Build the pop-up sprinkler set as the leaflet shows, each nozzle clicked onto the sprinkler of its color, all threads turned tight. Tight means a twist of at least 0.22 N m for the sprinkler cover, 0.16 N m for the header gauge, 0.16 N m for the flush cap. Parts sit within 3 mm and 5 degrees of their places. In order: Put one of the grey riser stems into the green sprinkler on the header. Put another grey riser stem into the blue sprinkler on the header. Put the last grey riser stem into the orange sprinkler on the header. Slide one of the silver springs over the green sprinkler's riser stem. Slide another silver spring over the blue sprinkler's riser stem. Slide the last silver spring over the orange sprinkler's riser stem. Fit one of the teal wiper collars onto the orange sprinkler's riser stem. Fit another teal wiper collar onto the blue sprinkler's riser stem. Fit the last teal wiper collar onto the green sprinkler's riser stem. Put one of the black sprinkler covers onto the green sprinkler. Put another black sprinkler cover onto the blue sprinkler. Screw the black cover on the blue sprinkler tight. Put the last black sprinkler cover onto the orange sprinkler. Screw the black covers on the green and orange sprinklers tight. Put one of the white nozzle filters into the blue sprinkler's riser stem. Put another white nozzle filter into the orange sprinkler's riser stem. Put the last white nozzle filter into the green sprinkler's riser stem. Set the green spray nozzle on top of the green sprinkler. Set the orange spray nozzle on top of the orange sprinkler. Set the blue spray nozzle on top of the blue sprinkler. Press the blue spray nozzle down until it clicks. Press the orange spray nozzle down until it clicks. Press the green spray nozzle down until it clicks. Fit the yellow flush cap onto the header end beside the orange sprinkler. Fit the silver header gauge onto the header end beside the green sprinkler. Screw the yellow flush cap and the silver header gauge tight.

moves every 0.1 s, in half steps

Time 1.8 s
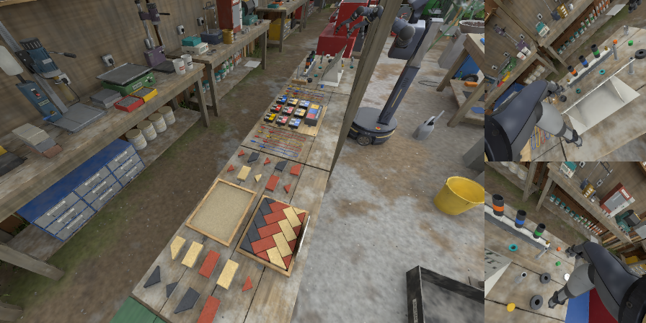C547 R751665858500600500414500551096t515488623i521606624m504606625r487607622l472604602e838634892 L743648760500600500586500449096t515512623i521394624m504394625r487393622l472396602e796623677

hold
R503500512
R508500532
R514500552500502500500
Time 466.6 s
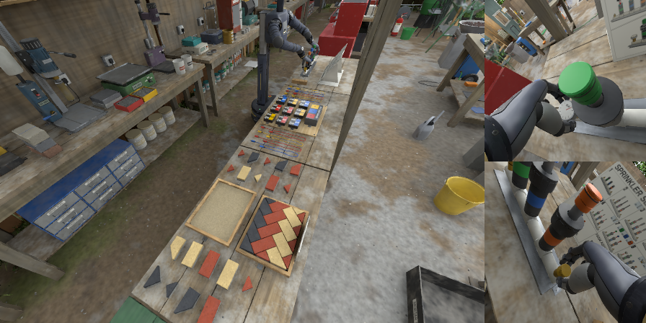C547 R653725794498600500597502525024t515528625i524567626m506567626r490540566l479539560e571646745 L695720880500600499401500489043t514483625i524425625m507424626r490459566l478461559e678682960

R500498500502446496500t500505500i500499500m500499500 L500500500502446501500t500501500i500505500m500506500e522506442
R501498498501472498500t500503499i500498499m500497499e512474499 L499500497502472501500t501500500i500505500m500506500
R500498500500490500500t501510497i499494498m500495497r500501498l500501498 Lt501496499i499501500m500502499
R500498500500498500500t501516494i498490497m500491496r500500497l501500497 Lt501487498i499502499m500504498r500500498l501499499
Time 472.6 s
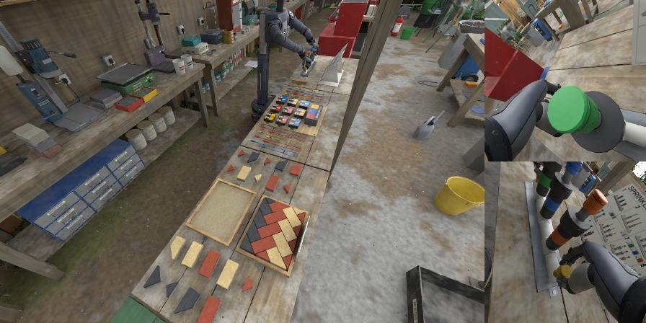C547 R654725794500600500590500543021t515530624i524565625m507566625r490540564l479539558e573640745 L695721880500600500404500471040t515481624i524427625m506426626r490460565l479461559e681683952

Rt501510497i499494498r500500497 L500500500t501480496i499507498m500508497l501500497
R500500500500506500500t501511497m499494498r500500497l501501498 L500500500500506500500t500485498i499507499m500508498r500500497
R499500502499530502500i499494499l500500498 L502500501500530500500t500486498i499506499r500500497l500500498
R499500502499556502500r500500497l500500498 L502500501500556500500r500500497l500500498
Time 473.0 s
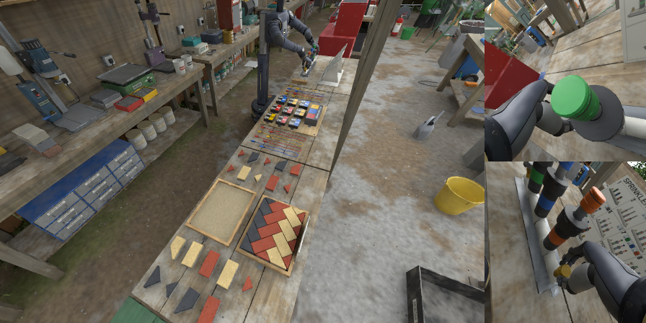C547 R654725794499600500596501528021t515530624i524565625m506566625r490540561l479540555e572642745 L695721880500600500401500486039t514481625i523428625m506427625r490460561l479461556e681681955

R500500500500570500500m500494498r500500497l500500498 L499500502500570500500t501483497i500506499r500500497l500500498
R500500500500582500500t502513496i499493498m500493498l500501498 L499500502500582500500t501481496i500507499m500508498l500499498e492440580
R500500500498594499500t501512497i499494498r500501498l500501498 L500500500500594500500t500479495i499508498m500509497r500499497l500499498
R501500498498602499500t501513496i499493498l500501498 L500502500500602500500t500480495l500499498
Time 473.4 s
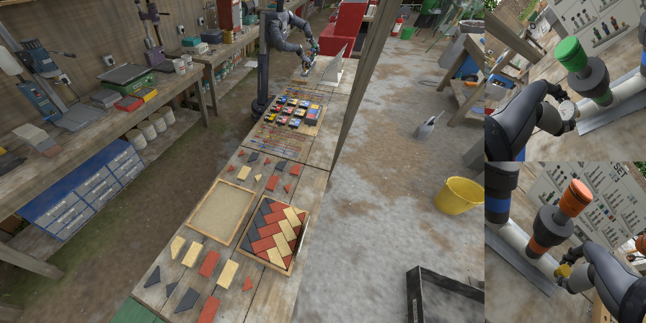C547 R654725795499600500594501465020t515530624i524565625m506566625r491540558l479540552e575652746 L695721880500600501413500549038t515480624i524427625m506427625r490459558l479460553e679669971

R501500498500604500500t501515495i499492498m500492497r499501499e582548524 L499502502500606500500l500499498
R499500497500594500500t501514496i499493498m500493497r499501499l500501499 L501500503499596502500m500510497r499499499e492436542
R499498497497582501500t501515495i499492498m500492497 L502500501497580501500
R499498497497570501500t501512496i499494498m500494498 L502500501497568501500t499486497i499507499m500508498r500499499
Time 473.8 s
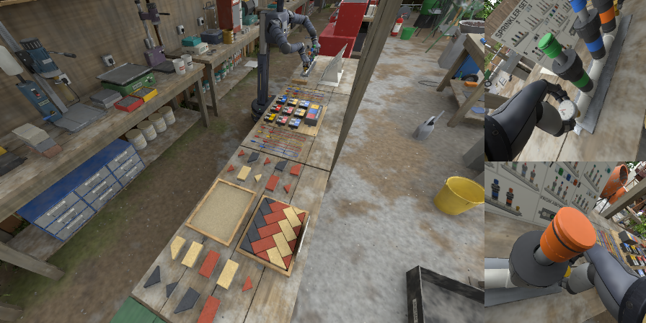C547 R654725795500600500551500414020t515530624i524565625m506565625r490541557l478541551e591661752 L695721880500600501462499593038t515480624i524427625m506427625r490458557l478459552e677657980

R499498497499542502500t500504499i500498500m500498500 L502500501498542499500t499495500i500502500m500502500r501500500
R499498497499508502500t500499500i500501500m500501500l500499500 L500500500498508499500t500501500i500499500m500499500
R496498498499466502500t500498500i500503500m500502500 L500500500500468500500t499502500i500498500m500497500e492520503
R498500499500434500500t500498500i500504500m500504500 L500500500502438501500t500502500i500497500m500497500e484552497
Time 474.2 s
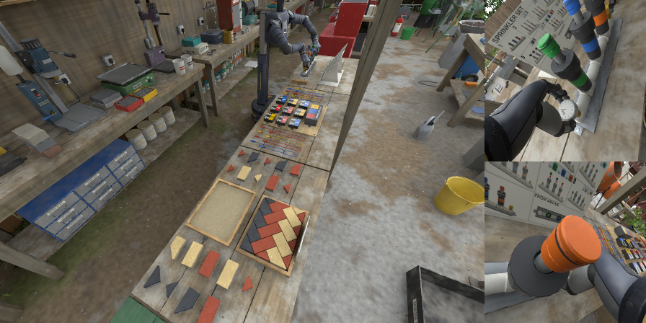C547 R654725794499600500556501417025t516527624i524567625m506567625r490541557l478541551e593663753 L695721880500600500457500590043t515482624i524424625m506424626r491458557l478459551e677657981

R498500499500418500500t500497500i500504500m500505500 L498500499500418500500t500504500i500496500m500496500
R498500499500404500500t499495500m500503500r500500503l500500503e422450469 L500500500500404500500t500504500i500495500m500496500r499500503l500501504
R498500499503396499500i499502500r500499504l501499503 L501498498500398500500i500497500r499501504l500501503
R498500499503396499500r500499507l501499506 L502498496501398498500r499501507l501503504
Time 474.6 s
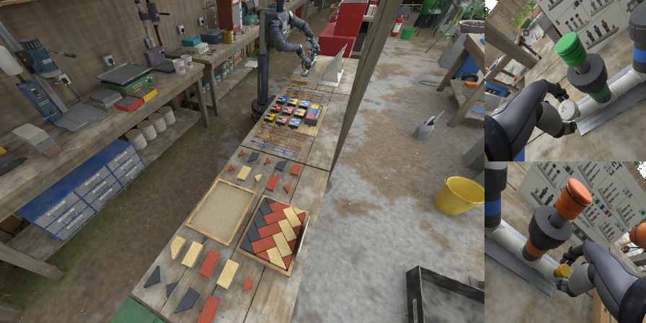C547 R653725794499600500596501474033t515523624i524571625m506571625r490541560l478540554e577653747 L695721880499600500408500540051t515486624i524420625m506420626r490459560l478460554e676671974

R498500499503402499500t500505500i500495500m500495500r500499507l501499506e450452489 L499500497501404498500t500494500i500505500m500506500r500501507l501501505
R500498500503418499500t500505500i500495500 L498500499501418498500t500494500m500506500
R502498501503430499500t500505500i500495500m500495500e502450495 L500500500502430501500i500505500m500506500
R499498502501438498500t500504500i499500500m500501500 L498502499502440501500t500501500i500505500m500506500l500500501e520512437
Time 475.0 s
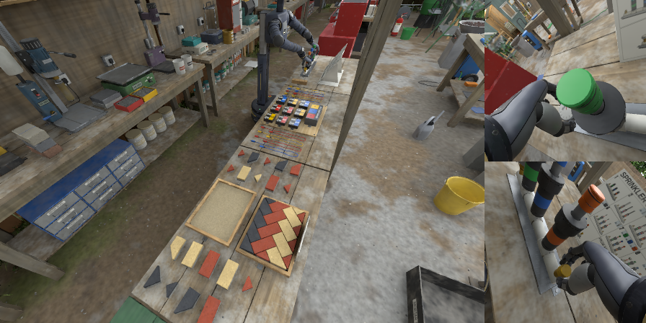C547 R654725794499600500594501533024t515528624i524566626m506567626r490540566l479539559e572643745 L695721880500600499402500480042t514483625i524425625m506426626r490460566l479461559e678684957

R501496498501464498500t500504500i500501500m500501500 L499502497502464501500i500505500m500506500e526486461
Rt500504500 L501500498t501500500i500505500m500501499
Rt500503499i500496499m500497499 Lt501494499i499500500m500503499r500500499
R499500502t501510497i499493498m500493498r500500497l500500498 Lt501486498i499502499m500506498r500500497l500500498
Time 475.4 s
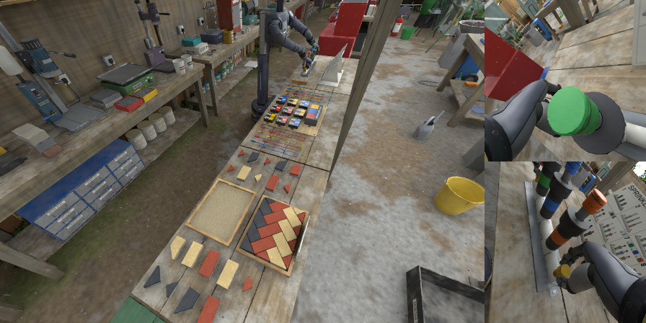C547 R654725794499600500591501543023t515529624i524566625m506567625r490540566l479539559e573639745 L695721880500600500404500471041t515483624i524427626m506427626r490460566l479461559e681683952

Rt501517495i499490498m500490497l501500497 Lt501482497i499506499m500509498l501500497
R500500500500504500500t501517495i499491498r500500497 L500500500500504500500t501487498i499506499m500508498r500500497
R499500502500528500500t501518494i499491498r500500497l501501497 L500500500500530500500t501487498i499506499m499509498r500500497l501499497
R499500502499556502500m499492497r500500497 L500500500500556500500r500500497
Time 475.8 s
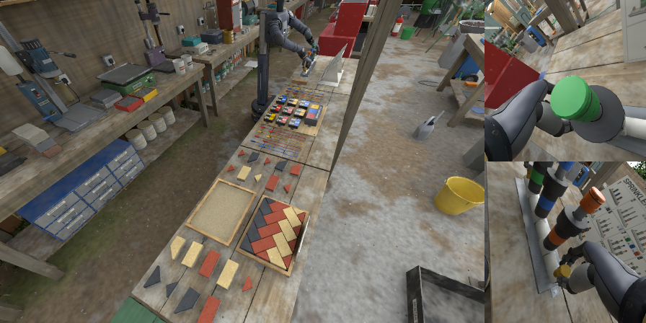C547 R654725794499600500596501529020t514530624i524564625m507566625r490540562l479540556e572641745 L695721880500600500401500486039t515482624i523428625m506428626r490460562l479460555e681681955

R500500500500570500500t503518494r500500497l500500498 L500500500500570500500t500484497i500507499m500509497r500500497l500500498
R500500500498586499500m499491497r500501497l500500498 L499500502500586500500r500500497l500500498e492440582
R501500498498600499500 L499500502500600500500t499481496i499508498m500510496l500500498
R501500498498606499500t502516495r500501497l500501498 L499500502500604500500r500499497l500499498
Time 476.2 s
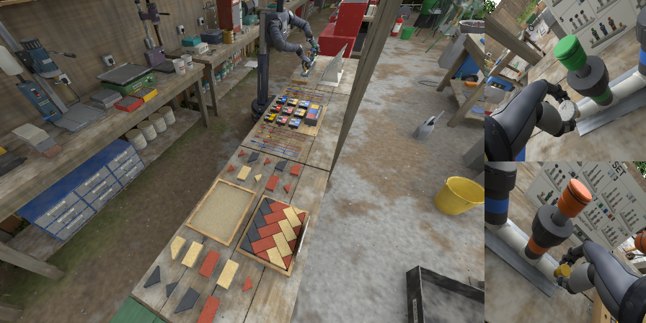C547 R654725795499600501593501462020t516531624i524565625m506565625r490541559l479540553e575652746 L695721880500600501414500551038t515481624i524428625m506428625r490460559l479460553e679669971

R501500498498604499500e583548524 L499500502499602502500t499481496e485430561
R501500498497592501500 L499500502499592502500i499509498m500511497l500499499
R499500497499580502500r500501499l500501499 L499500502497580501500r499499499l500499499
R499500497499568502500t501512496i499494498m500495498e554530526 L501500503498566499500t499487498i500506499m500508498r500499499e505466509
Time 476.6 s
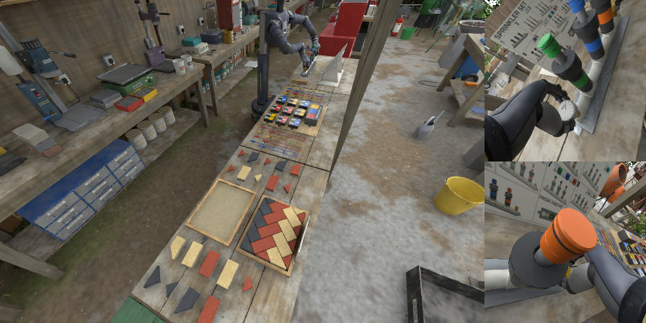C547 R654725795500600501550501413020t516530624i524565625m506565625r490542557l478541552e591662752 L695721880500600500464500593038t515481624i524428625m506427626r490459557l478459551e677657980

R499500497499538502500t500504499i500498499m500499499 L502498501498538499500t500496500i500502500m500503500r500500501
R497500497499504502500t500499500i500501500m500501500r500499501l500499501 L502500501500504500500t500501500i500499500m500499500r500501501l500501501
R496500498500464500500t500499500i500503500m500503500 L499500502502464501500t500502500i499498500m500498500e488528501
R498500499500432500500t500498500i500504500m500504500 L498500499502434501500t500503500i499497500m500497500e481558498
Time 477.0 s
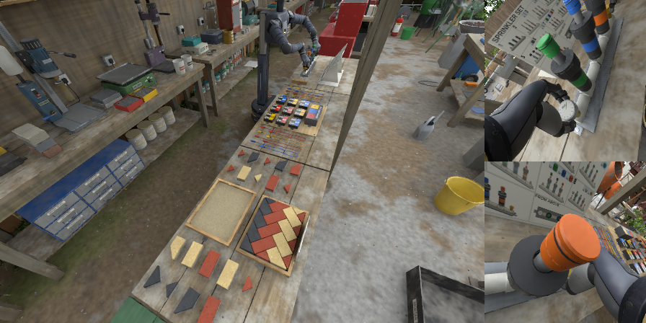C547 R654725794499600500556501417024t516528624i524567625m506567625r490541558l478541552e593662753 L695721880500600501456499590043t515483624i524425625m506424626r490460558l478460552e677657981

R498500499500414500500t500496500i500505500m500505500 L500500500500416500500t500504500i499496500m500496499
R498500499500402500500t499495500r500500502l500500502 L502500501500404500500i500495500m500495499r500500502l500500502
R498500499500396500500r500500506l501500503e417448474 L501500498498396499500i500497500m500497500r500499505l501501505
R498500499502396501500l501499503 L501500498501396498500m500499500r500500505
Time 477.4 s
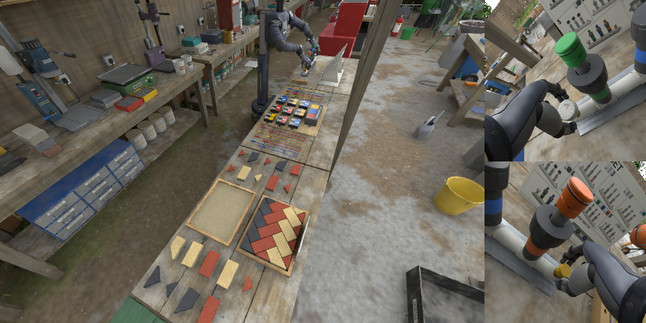C547 R653725794498600499597501475033t515523624i524571625m506571625r490540562l478540555e577653747 L695721880500600499407500537051t515486624i523420625m506420625r490459561l478460555e676672973

R500498500503402499500t500506500i499495500m500496500r500500506l501499506 L501498498503406499500t500494500i500505500m500505500r500500506l501501505
R500498500503418497500t500505500e476456494 L499500497502422501500
R499498502503430499500t500505500i500495500m501496500 L498502499502432501500i500505500m500505500
R500496500501440498500t500504500i500499500m501496500e517450497 L500500500502442501500t500501500i500505500m500505500l500500501e523508438
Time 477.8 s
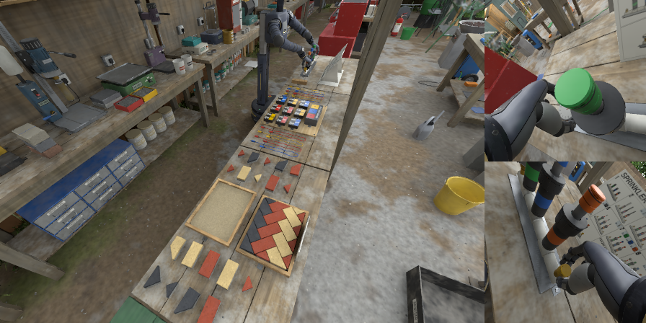C547 R653725795498600500594502534024t515528624i524567626m506568625r490540566l479539560e572643745 L695721880500600499402499480042t514482624i524425625m506425625r490460566l479461559e677685957

R501498498501466498500t500504500i500500499m500501500 L501500498503466499500i500505500m500505500e530484463
R503498499501490498500t500504500i500501500m500501500 Lt501496499i500501499m500501499
Rt500504498i500496499m500498499l500500499 Lt502486498i500502499m500502499r500500498l500500498
Rt501511496i499493499m500493498r500500497l500500497 Lt502479496i499505499m500506498r500500497l501500497
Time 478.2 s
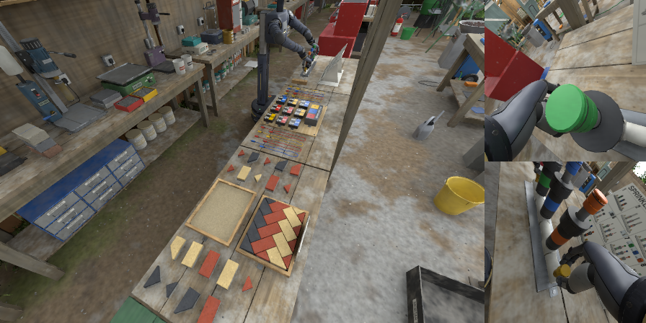C547 R654725794500600500590500543022t515529624i524566625m506567625r490540566l479539559e574639745 L695721880500600500404501471040t515481624i524426625m506426625r490460565l479461559e681683952

R500500500t501518494i499490498m499490497 Lt502480496i499508499m500508498
R499500502500506500500t502522493i498489497m499489496r500500497l501500497 L502498501500506500500t502478495i499511498m499511497r500500497l501499497
R499500502499530502500t503528490i498486496m499487495r500500497l501501498 L502498501500532500500t502471492i499514497m499514495r500500497
R500500500499556502500t503528489l501501498 L500500500500558500500t502470491l500500498
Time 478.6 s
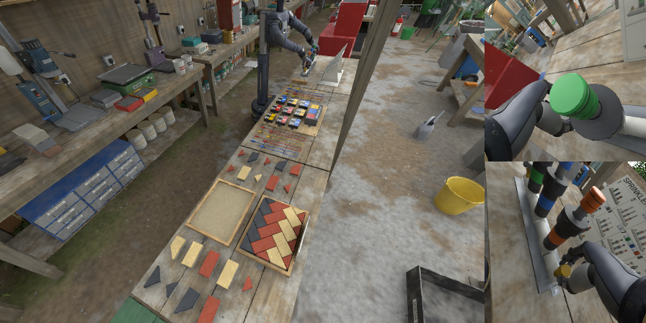C547 R653725794499600500596501528019t515531624i524564625m505565625r490540562l479540556e572641745 L695721880500600501401500487038t515480624i524428625m506427625r490460561l479460555e681681955

R500500500500570500500t503529488i498485495m500486494r500500497l500500498 L500500500500572500500t502471492m500513496r500500497l500500498
R500500500500584500500r500500497l500500498 L502500501499588502500t502468490i498515496m500515495l500500498
R501500498498598499500l500500498 L502500501499600502500r500499497l500499498e485426592
R501500498498602499500r500501497l500501498 L500500500500606500500l500499498
